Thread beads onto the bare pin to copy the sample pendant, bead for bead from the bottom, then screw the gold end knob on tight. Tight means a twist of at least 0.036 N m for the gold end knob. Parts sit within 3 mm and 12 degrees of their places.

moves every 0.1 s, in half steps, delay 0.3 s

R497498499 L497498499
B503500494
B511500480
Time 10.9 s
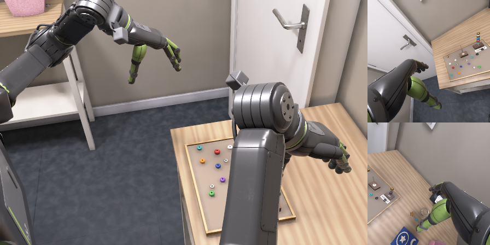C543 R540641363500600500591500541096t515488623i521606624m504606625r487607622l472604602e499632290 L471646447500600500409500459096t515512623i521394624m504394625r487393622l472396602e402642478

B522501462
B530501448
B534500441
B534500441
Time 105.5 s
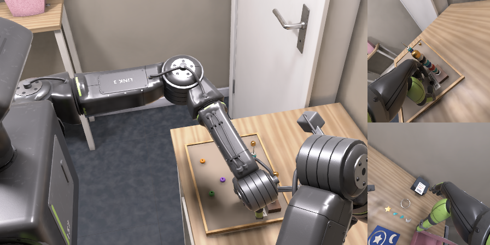C543 R559641331500600500599500517096t515488623i521606624m504606625r487607622l472604602e500632271 L530711395506600500498500400014t517474607i517433608m507456574r490460566l479460559e487639430

L500508500
L498502501
hold
hold
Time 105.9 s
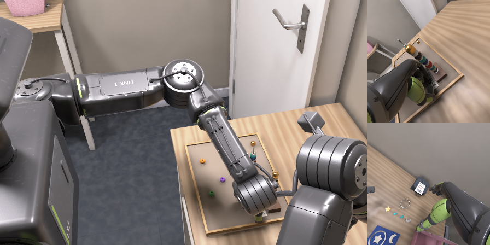C543 R559641331500600500599500517096t515488623i521606624m504606625r487607622l472604602e500632271 L530715395506600500498500400014t517474607i517433608m507456574r490460566l479460559e488641429

Lt501495500i501505500
hold
Lt500495500i500505500
Li501505500
Li501505500
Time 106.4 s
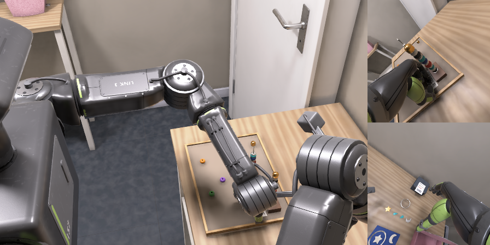C543 R559641330500600500599500517096t515488623i521606624m504606625r487607622l472604602e500632271 L530715395506600500498500400011t518472607i518435608m507456574r490460566l479460559e488641429

Lt500498500i501505500
Lt500497500i500505500
Lt500500499i499501499
Lt500498498i500503498m500500498r500500498l500500499
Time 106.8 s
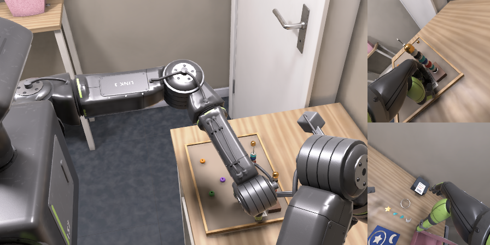C543 R559641330500600500599500517096t515488623i521606624m504606625r487607622l472604602e500632271 L530715395506600500498500400004t517468607i519441608m507456574r490460566l479460559e488641429

Li501503497m500500497r500500497l500500497
Lt501496498i501504498
Lm500500497r500500497
Lm500500497r500500497l501499498
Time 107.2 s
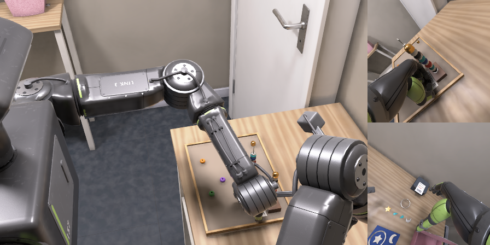C543 R559641330500600500599500517096t515488623i521606624m504606625r487607622l472604602e500632271 L530715395506600500498500400003t517467606i518443608m507456573r490460565l479460559e488641429

Li501504498m500500497l501499498
Lm500500497r500500497l500499498
hold
Lt499498499i500505498m500500497r500499498l500500498
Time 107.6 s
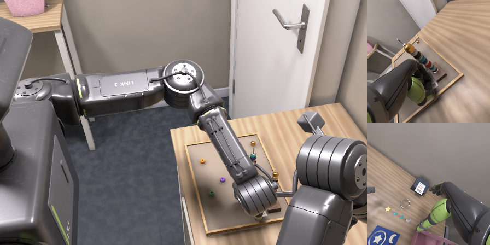C543 R559641330500600500599500517096t515488623i521606624m504606625r487607622l472604602e500632271 L530715395506600500498500400001t518466606i519443608m507456569r490460561l479460555e488641429

L499490503
L498478505500504500500
L495450518500520500500t500498499m500499499r499499499l500499499
L494422532500538500500e483436555
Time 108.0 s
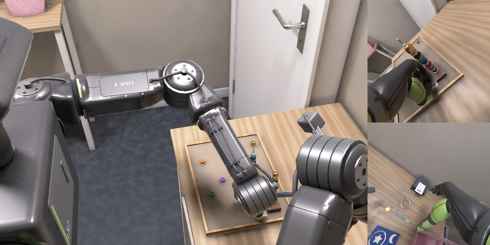C543 R559641330500600500599500517096t515488623i521606624m504606625r487607622l472604602e500632271 L530715395506600500498500400001t518466606i519443608m507456566r490459559l479459553e488641429

L496410546500550500500e470424575
L497412553500556500500e458432583
L497414557500558500500e446440589
L497416557500558500500e436448587
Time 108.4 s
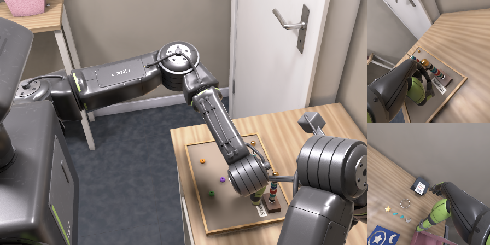C543 R559641330500600500599500517096t515488623i521606624m504606625r487607622l472604602e500632271 L530703400506600499479500402002t518466606i518443608m507455564r490458558l478458552e486633436

L499430556500552500500e435464581
L499452556500544500500e439482570
L499476547500534500500
L499496538500524500500
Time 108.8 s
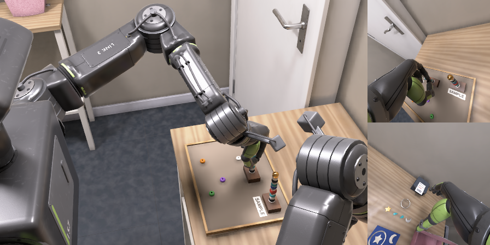C543 R559641331500600500599500517096t515488623i521606624m504606625r487607622l472604602e500632271 L530685412505600496440500420002t518466606i518443608m507455564r490458558l478458552e474620455

L500506522500514500500
L499508512500506500500
L500506504
L499504503
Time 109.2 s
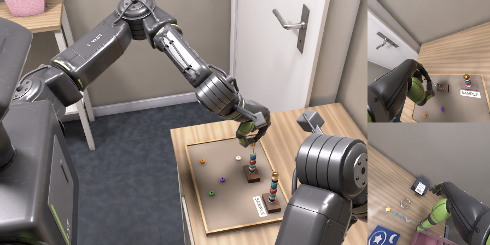C543 R559641331500600500599500517096t515488623i521606624m504606625r487607622l472604602e500632271 L530681421504600495423500436002t518466606i518443608m507455564r490458558l478458552e463618467

hold
L498500501
hold
hold
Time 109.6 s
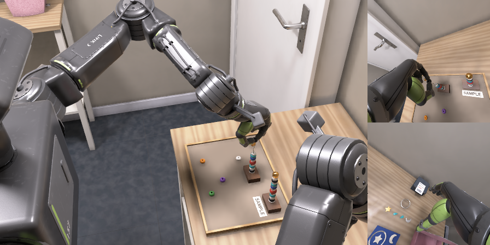C543 R559641331500600500599500517096t515488623i521606624m504606625r487607622l472604602e500632271 L530683422504600495422500437002t518466606i518443608m507455564r490458558l478458552e462619469

hold
L497506499
L497514499
L498516501
L498512501
L498510501
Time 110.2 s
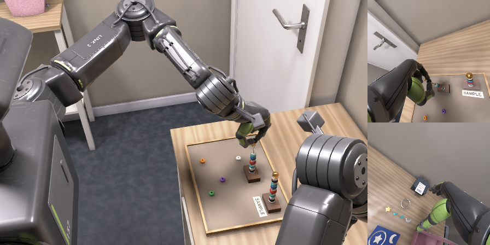C543 R559641331500600500599500517096t515488623i521606624m504606625r487607622l472604602e500632271 L530684422504600495422500437002t518466606i518443608m507455564r490458558l478458552e462620469

L497512499
L497516499
L497520499
L497518499
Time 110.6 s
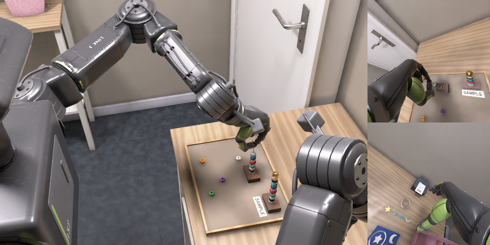C543 R559641331500600500599500517096t515488623i521606624m504606625r487607622l472604602e500632271 L530687422504600495422500437002t518466606i518443608m507455564r490458558l478458552e463621469

L498514501
hold
L498500501
hold
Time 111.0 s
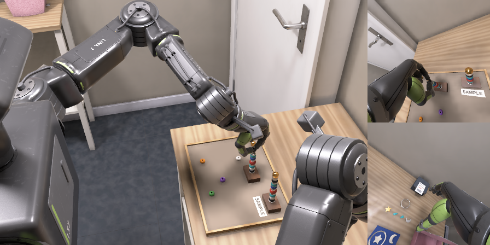C543 R559641331500600500599500517096t515488623i521606624m504606625r487607622l472604602e500632271 L530691422504600495422500437002t518466606i518443608m507455564r490458558l478458552e463624469

hold
Lt500499500i501503499
L499490498t500499500i500501500
L499464498t500502500i500498500e496478497
L499448503t500505501i499496500e491470500
L489488519503502501500t500509500i499489499m500501502r500500502l500500502
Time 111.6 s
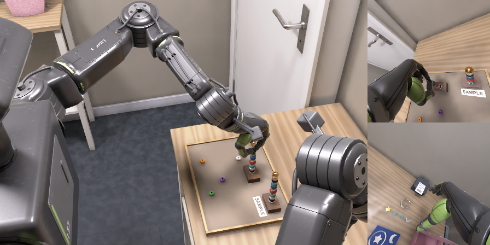C543 R559641331500600500599500517096t515488623i521606624m504606625r487607622l472604602e500632271 L530692422504600495422500437002t518466606i518443608m507455564r490458558l478458552e463624469

L478544537504500503500m500501505r500501504l500502504
L475574548504500503500t499503499i499494499m500501507l500501503
L477576547504500503500i500499500m499500506l501502504
L478568542504500503500m499500505r500500502e486528516
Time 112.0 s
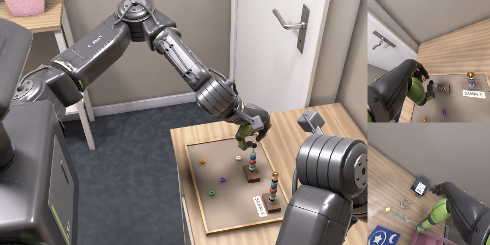C543 R558641331500600500599500517096t515488623i521606624m504606625r487607622l472604602e500632271 L529686424504600496422500437009t518471607i518438608m507455564r490458558l478458552e461621470

L480560532t500499500l501501503
L487542520503500501500m500500502r500500502
L492530511r500500502l500500502
L496516504r500500502
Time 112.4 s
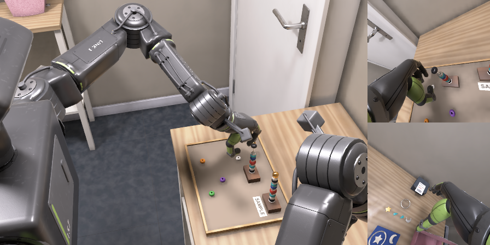C543 R559641331500600500599500517096t515488623i521606624m504606625r487607622l472604602e500632271 L525703434501600499422500437015t517474606i517432608m506456572r490459562l479461557e457628474

L496508502r500500502
L497502499
hold
hold
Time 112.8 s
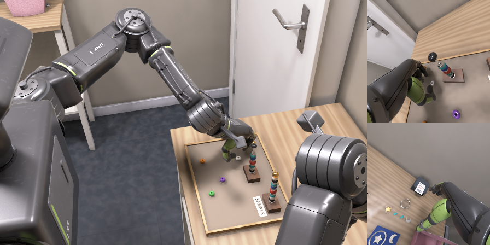C543 R559641331500600500599500517096t515488623i521606624m504606625r487607622l472604602e500632271 L523710437500600500422500437014t517474606i517432608m506457574r490459565l479461559e457632476

hold
hold
hold
L499498498
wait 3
L497512499
L497524499
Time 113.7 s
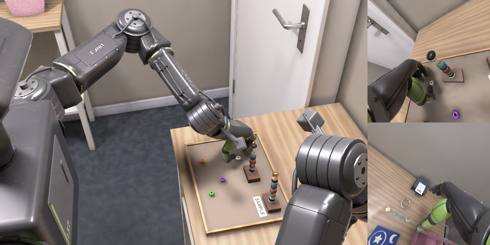C543 R559641331500600500599500517096t515488623i521606624m504606625r487607622l472604602e500632271 L523711437500600500422500437014t517474606i517432608m506457574r490459566l479461560e457632475

L499522498
L500510500
L497504499
L497500499
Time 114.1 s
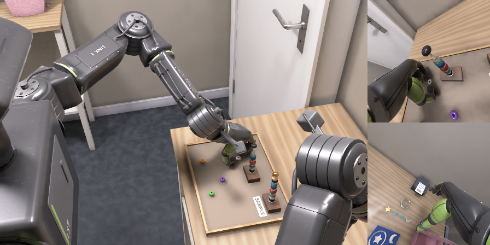C543 R559641331500600500599500517096t515488623i521606624m504606625r487607622l472604602e500632271 L523714437500600500422500437014t517474606i517432608m506457574r490459566l479461560e457634475

hold
hold
Lt500495500i500505500
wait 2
Li501505500
